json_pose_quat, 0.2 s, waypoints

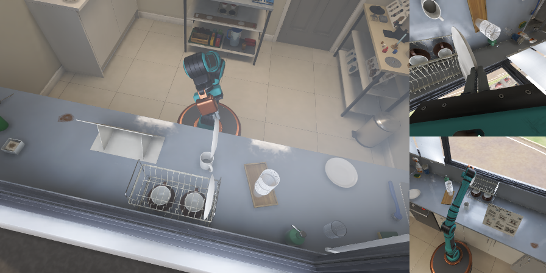R 613 117 528, 36 52 -77, -35 84 41, 4. Base. Camera 1196 178 1329, -51 -9 -86, -27 96 6
{"arm": {"position": [0.613, 0.117, 0.528], "rotation": [0.228, -0.124, 0.933, 0.250], "gripper": 0.004}, "base": [0.000, 0.000, 0.000]}

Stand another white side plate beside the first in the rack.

{"arm": {"position": [0.711, 0.104, 0.508], "rotation": [0.223, -0.101, 0.933, 0.265], "gripper": 0.000}, "base": [0.000, -0.001, 0.000]}
